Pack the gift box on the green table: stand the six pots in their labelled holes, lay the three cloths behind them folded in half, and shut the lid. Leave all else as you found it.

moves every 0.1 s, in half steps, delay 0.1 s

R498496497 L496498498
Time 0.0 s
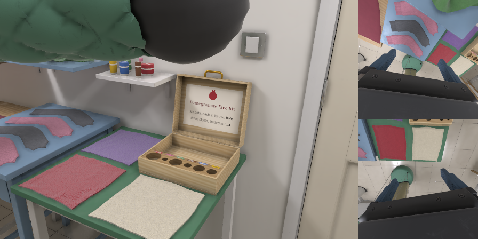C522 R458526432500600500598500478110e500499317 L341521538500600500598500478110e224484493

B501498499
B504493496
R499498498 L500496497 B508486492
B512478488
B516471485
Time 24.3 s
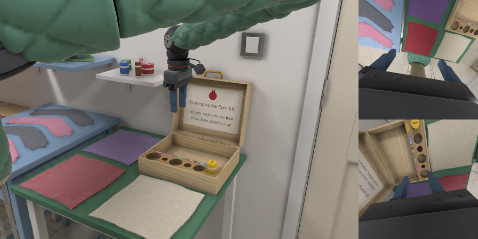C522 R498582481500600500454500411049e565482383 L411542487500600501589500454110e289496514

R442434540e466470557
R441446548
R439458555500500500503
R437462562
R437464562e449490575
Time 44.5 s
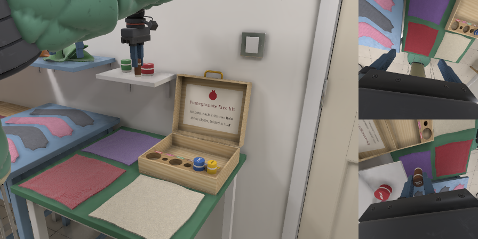C522 R465556513500600500454500411023e541470416 L411542487500600500589500454110e289495514

R562540436e546528452
R562538436e543530451
R559538439e540530451
R556544441e537532453
R555550444e536534455
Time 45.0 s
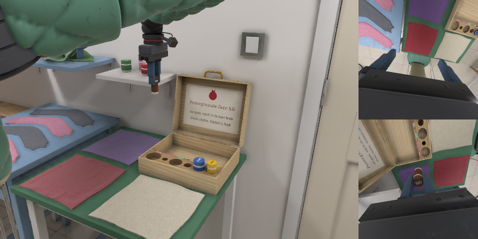C522 R481568497500600500454500411023e554475400 L411542487500600501589500454110e288495514

R552558449e529536462
R546564454e525540468
R544568456e524542469
R546568454e521542471
R546568454e521540468
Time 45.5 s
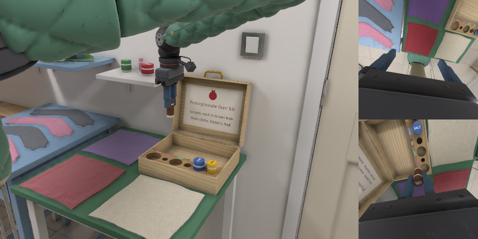C522 R494585483500600500454500411023e563484387 L411542487500600500589500454110e288495514

R544568453e518540471
R543568454e516542472
R538568461e514542476
R528580471e506546495
R513580487e498548514
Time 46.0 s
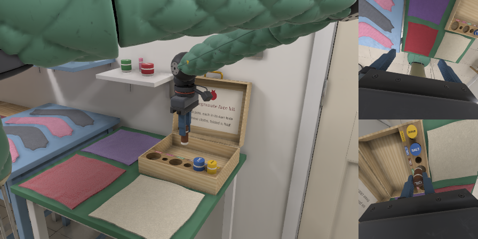C522 R506604472500600499454500411023e569493377 L411542487500600501589500454110e288495514

R505562494e496536518
R502538496e495526516
R499512498e495512514
Re497510510
R499492498
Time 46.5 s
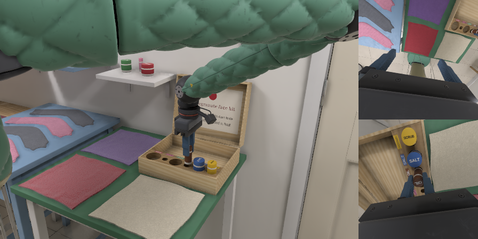C522 R509619470500600499454500411023e569501378 L411543487500600500589500454110e288496514

hold
hold
hold
R497496500
R497494500
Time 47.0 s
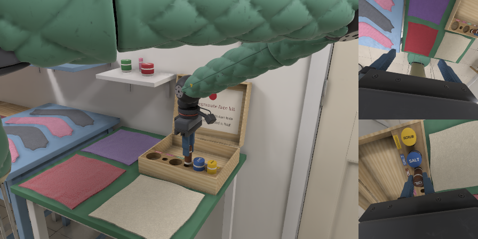C522 R509619470500600500454500411023e569500378 L411542487500600500589500454110e288495514

hold
hold
hold
R499502498
R499506498
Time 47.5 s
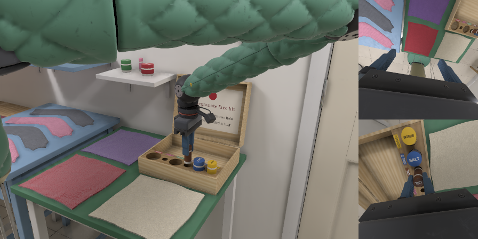C522 R508618470500600500454500411023e569500378 L411542487500600501589500454110e288495514

R499512498
R499514498
R499516498
R499516498
R499516498
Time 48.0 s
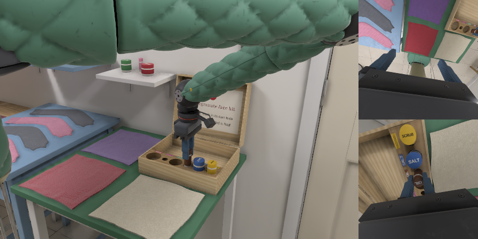C522 R508623470500600499454500411023e568503379 L411542487500600501589500454110e288495514

R499516498
R500510497
R500504497
R499500498
hold
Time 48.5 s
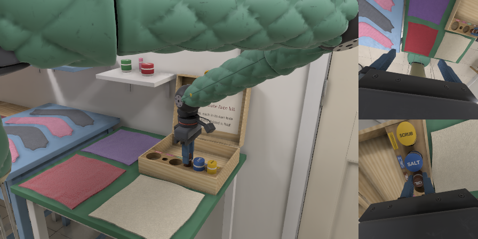C522 R508626470500600500454500411023e568505380 L411542487500600501589500454110e288495514

hold
hold
hold
R500498497
R499498496
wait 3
R500498497501500502517
hold
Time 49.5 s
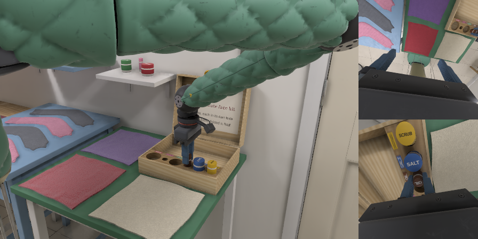C522 R508626470500600500454500411023e568505380 L411542487500600501589500454110e288495514

R499498498500500500500
hold
R499498498
hold
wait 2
R499476498
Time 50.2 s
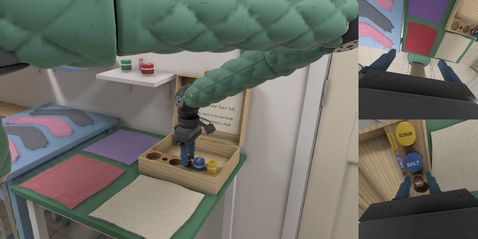C522 R508627470500600500454500411040e568505380 L411542487500600501589500454110e288495514

R497454500e498480504 Le507504502
R489432506e496468508
R479420512e494466512
R466418524e488468527
R452422532e480470543
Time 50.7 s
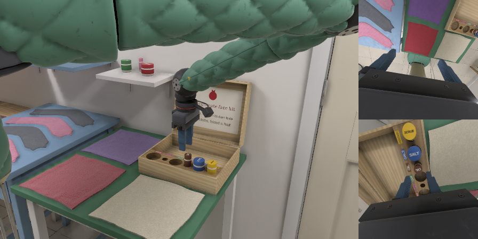C522 R505611472500600500454500411040e568498379 L411542487500600501589500454110e288495514

R450426537
R448426538
R448424538
R450428534e472470549
R449424535e471466548
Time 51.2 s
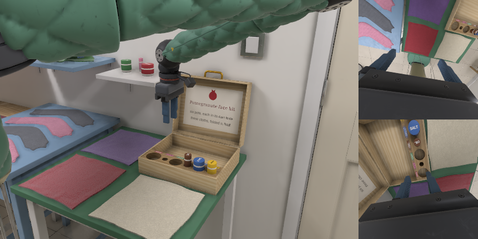C522 R493594481500600500454500411040e564489388 L411542487500600500589500454110e288495514

R449426535e468470550
R450424537
R450426537500498500500
R457438536500490500500
R468452537500482497504
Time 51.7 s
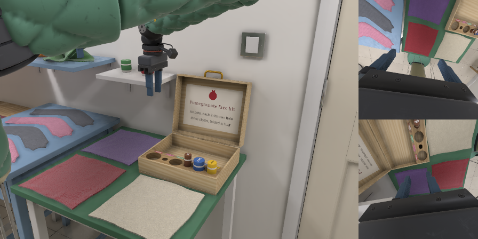C522 R479574492500600500455500411040e556479399 L411542487500600500589500454110e288495514

R475462537500476497500
R479468539500470497503
R482470539500466497500e468494543
R481472540502466496503
R481470538502468496500
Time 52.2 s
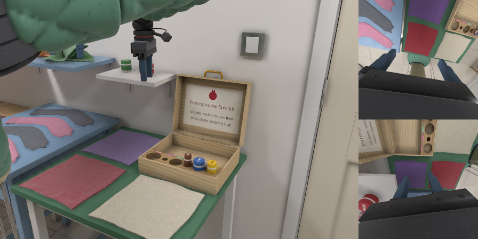C522 R472563504503600500480501402050e548474409 L411542487500600500589500454110e288495514

R481470538499468496503
R482470539499468496500
R479472539502468496503
R481470540502468496500
R482470539500466497503
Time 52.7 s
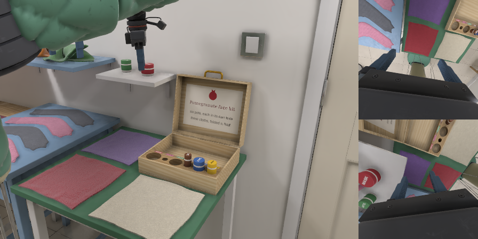C522 R466556516507600502511501401056e541472418 L411542487500600500589500454110e288495514

R481472538500468497500
R482472539502468496503
R482470539502468496500
R481472540502468496500e459500539
R474484548502468496500
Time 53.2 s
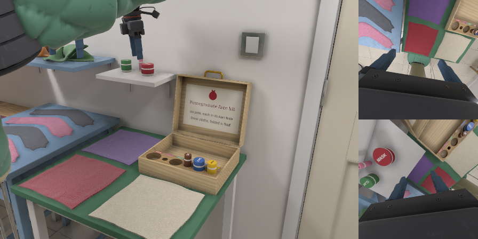C522 R461549528509600504541500409062e533471425 L411542487500600500589500454110e289494514

R469496557502468496500
R465506563502468496500
R466504567505466496500
R466504567505466496500
R465504565505468496500
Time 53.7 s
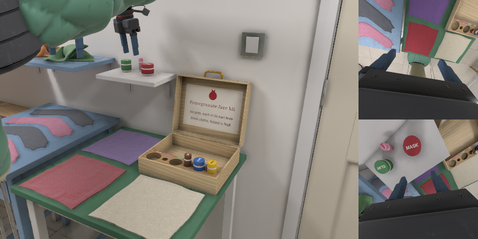C522 R453549545510599509567500426062e521473436 L411542487500600500589500454110e289494514

R464504564505468496500
R466506564505468496500
R473516569504470499500
R480524572503474500500
R491522553502482499500
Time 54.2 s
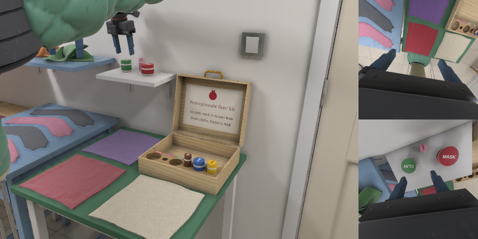C522 R444553564509599514585500448062e506479447 L411542487500600501589500454110e289494515

R496514531502490499500
R501502512503496500500
hold
R501496494
hold
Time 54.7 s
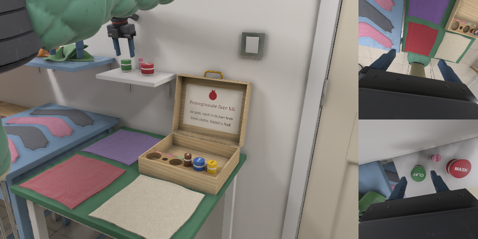C522 R443556571508598515589500454062e500484452 L411542487500600501589500454110e289494515

hold
R500504497
R500512497
R502518496
R502524496
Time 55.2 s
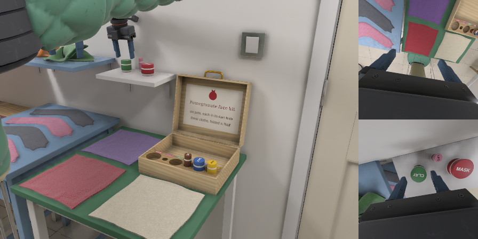C522 R442558571508598515589500454062e500485452 L411542487500600500589500454110e289494515

R502526496
R500524497
R500516497
R502510496
hold
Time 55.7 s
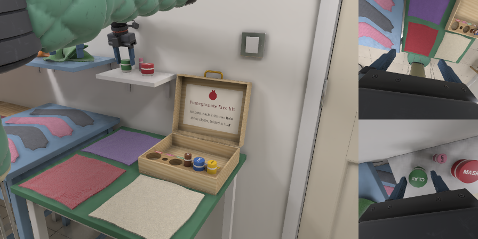C522 R443565571508598515589500454062e500489452 L411542487500600500589500454110e289494515

hold
hold
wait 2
R502496496e480510510
hold
hold
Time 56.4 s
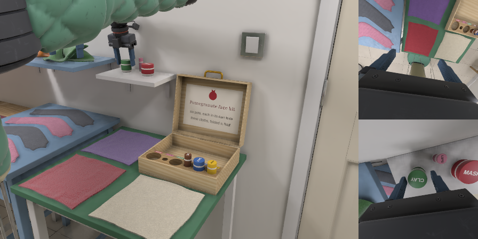C522 R443566571508598515589500454062e500488452 L411542487500600500589500454110e289494515

hold
hold
R500496497500500500493
hold
hold
R502496496500500500493
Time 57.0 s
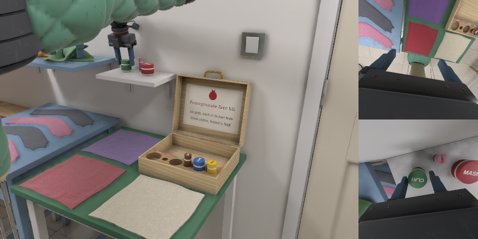C522 R443565571508598515589500454055e500488452 L411542487500600500589500454110e289494515

hold
R502496496500500500493
hold
R500496497500500500493
hold
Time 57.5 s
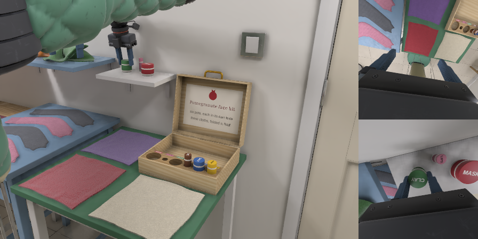C522 R443565571508599515589500454043e500488452 L411542487500600500589500454110e289494515

R500496497501500502493
hold
hold
R499476493
R497456487502502499500
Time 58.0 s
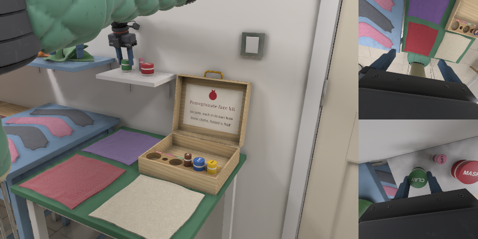C522 R443565571508599515589500454043e500488452 L411542487500600500589500454110e289494515

R495450464502512499500
R491456439500524500500
R491458423498530501500
R491462423498532501500
R504476431498534501500
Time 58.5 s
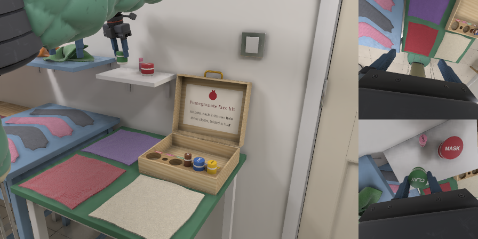C522 R441554558511598514579500439043e506479447 L411542487500600501589500454110e289494515

R519488440497534500500
R531496445499534498500
R534496446500534500500e525492483
R535496447500532500500e525496483
R533498449500532500500e525502483
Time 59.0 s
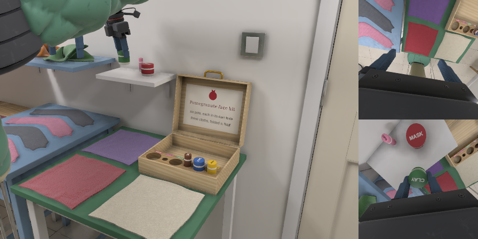C522 R447552543515598510556500417043e515472440 L411542487500600500589500454110e289494515

R533500449498532501500e523504484
R535496450498532501500e524498482
R533496449500532500500
R533498449500532500500
R533502449500532500500
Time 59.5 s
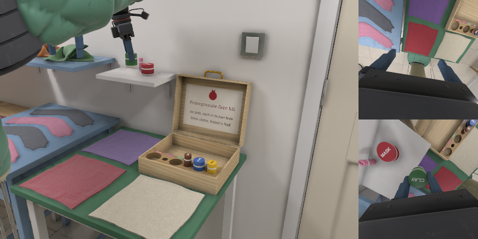C522 R456552529517598505529500404043e525468432 L411542487500600500589500454110e289494515

R536504449500532500500
R537514446500534500500
R534526446500532500500
R534532446500532500500
R535532445498534501500e525516480
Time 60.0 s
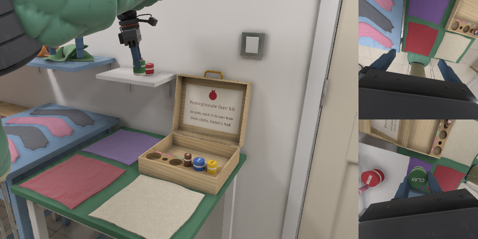C522 R465557516518598500498500400043e534468424 L411542487500600500589500454110e289494514

R535532445498534501500
R533532444500532500500
R534532443500532500500
R534530446500532500500
R535536447500530500500
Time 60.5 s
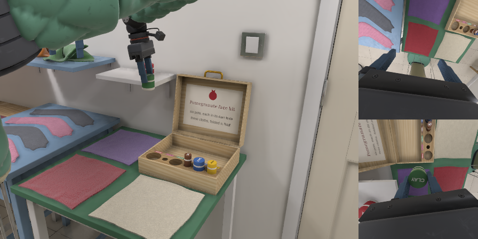C522 R474567501516598494468500405043e543471415 L411542487500600500589500454110e289494514

R536542449500524500500
R538556451500514500500e526532478
R538570455e524538482
R539572459e524544482
R542574457e522550483
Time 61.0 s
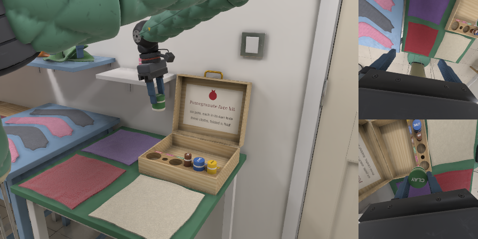C522 R484582489516598492454500411043e551477406 L411542487500600500589500454110e288495514

R540574456e522548480
R540574456e521546478
R540574456e520548480
R536572462e515546486
R526580472e506550501
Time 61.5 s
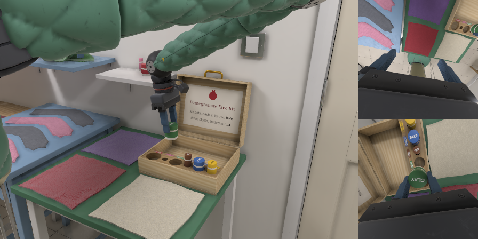C522 R495603478515598492454500411043e558488398 L411542487500600501589500454110e288495514

R512586483e495558516
R504564492e492548519
R502536496500500500500e492528516
R500510497e496516508
R499500496e496510508
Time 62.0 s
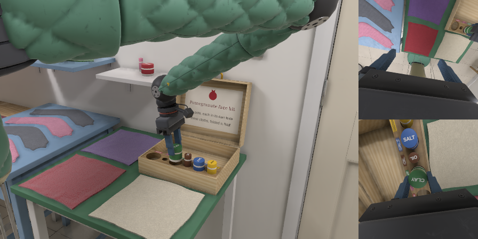C522 R498620475516598492454500411043e559498399 L411542487500600500589500454110e288495514

hold
hold
hold
hold
R500496500
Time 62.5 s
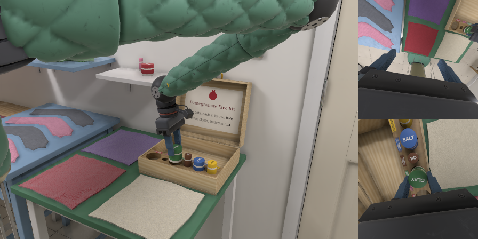C522 R498621475516598492454500411043e559498399 L411542487500600500589500454110e288494514

hold
R499498498
R499498498
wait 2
R502500499
R502504499
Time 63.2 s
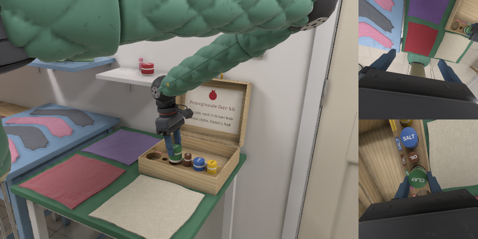C522 R498621475516598492454500411043e559498399 L411542487500600500589500454110e288494514

R502510499
R500514497
R500516497
R500516497
R500516497
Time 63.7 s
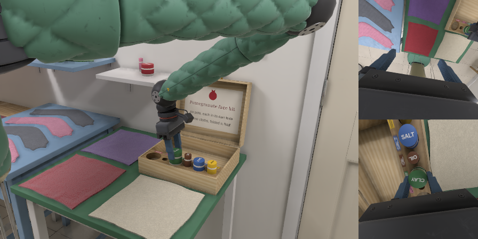C522 R498625476516598492454500411043e558500400 L411542487500600500589500454110e288494514

R500514497
R500510497
R500504497
hold
R499498498
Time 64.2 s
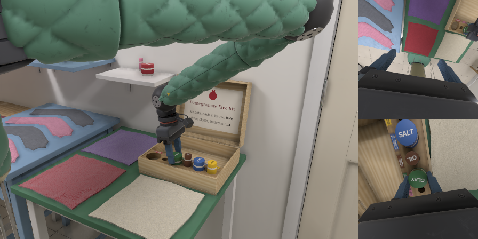C522 R498628475516598492454500411043e558503400 L411542487500600500589500454110e288494514

hold
hold
R500498497500500500515
hold
hold
hold
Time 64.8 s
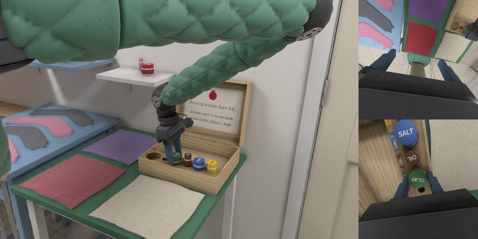C522 R498628475516598492454500411057e558503401 L411542487500600500589500454110e288494514

hold
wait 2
R502478499
R500454500
R492432503e498464501
R482420509
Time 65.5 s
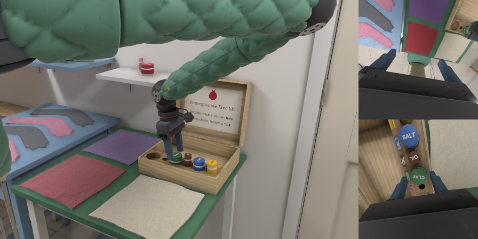C522 R498622476516598492454500411058e559500400 L411542487500600500589500454110e288494514

R470412521
R461418528
R456422534
R456422534e469466539
R455420533
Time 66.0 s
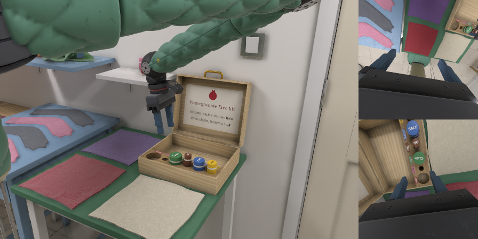C522 R490603482516598492454500411058e556489403 L411542487500600500589500454110e288494514

R455420533
R458422530
R456420532
R458424530e467468533
R459424532
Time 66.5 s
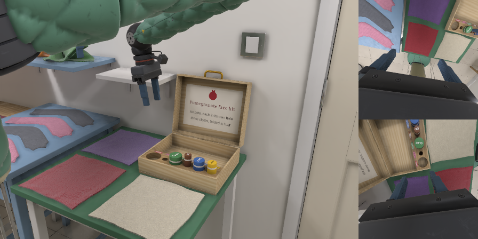C522 R476580493516598492454500411058e549479410 L411542487500600501589500454110e288495514

R467436533502490499500
R480452533500480497497
R492464532499474496500
R496472531501470494496
R499474531501468494500
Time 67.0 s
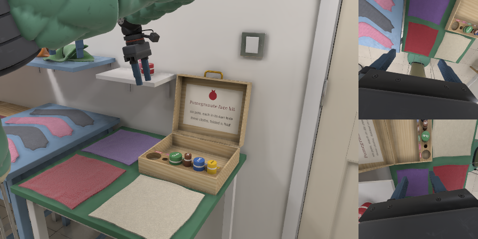C522 R470566502519598494468500405053e541471417 L411542487500600500589500454110e289495514

R497472532501468494500
R496470534502468496500
R497472532502468496496
R497472532499468496500e478492520
R495472532499468496500
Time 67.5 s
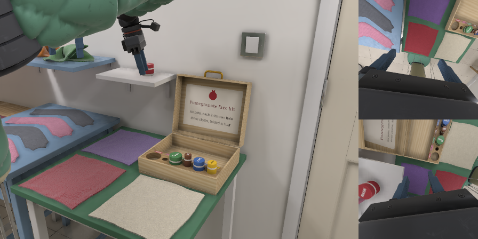C522 R469560512524597501498502400049e537468420 L411542487500600500589500454110e289495514

R495472532501468494500
R497472532501468494497
R497472532501468494500
R496472534502468496500
R496472531502468496500
